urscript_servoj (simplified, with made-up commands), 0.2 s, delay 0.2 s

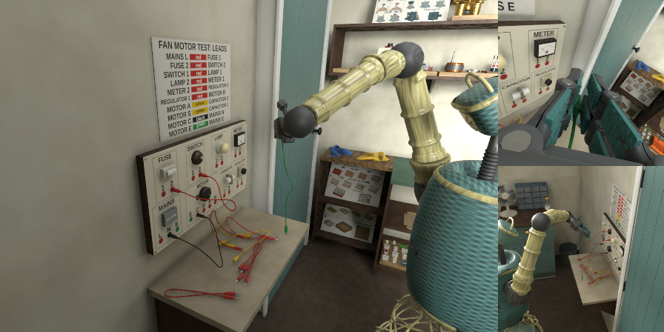R joints 159 0 40 98 -75 -105 -57, 675 -94 1264, 27 -90 -33, -96 -29 0, 11. Torso joints 480. Base. Camera 617 921 1500, 15 -93 -34, -99 -17 2
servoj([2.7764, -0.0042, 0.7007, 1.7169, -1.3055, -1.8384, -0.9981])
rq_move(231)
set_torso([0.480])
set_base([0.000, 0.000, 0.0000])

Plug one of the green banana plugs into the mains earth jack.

servoj([2.7773, -0.0050, 0.7017, 1.7165, -1.3044, -1.8390, -0.9985])
rq_move(255)
set_base([0.000, 0.000, -0.0003])
